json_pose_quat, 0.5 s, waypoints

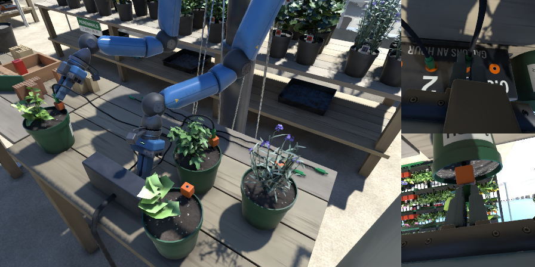R 594 -374 186, 81 0 -59, 0 100 0, 11. L 627 57 61, 50 11 -86, 0 99 12, 11. Base. Camera 946 491 669, -63 -42 -65, -56 83 0
{"right": {"position": [0.594, -0.374, 0.186], "rotation": [0.452, 0.000, 0.892, -0.001], "gripper": 0.011}, "left": {"position": [0.627, 0.057, 0.061], "rotation": [0.260, 0.015, 0.964, 0.059], "gripper": 0.011}, "base": [0.000, 0.000, 0.000]}

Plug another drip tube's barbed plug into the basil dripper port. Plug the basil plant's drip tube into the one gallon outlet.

{"right": {"position": [0.594, -0.374, 0.190], "rotation": [0.439, 0.000, 0.898, 0.002], "gripper": 0.000}, "left": {"position": [0.628, 0.056, 0.061], "rotation": [0.258, 0.007, 0.964, 0.060], "gripper": 0.000}}
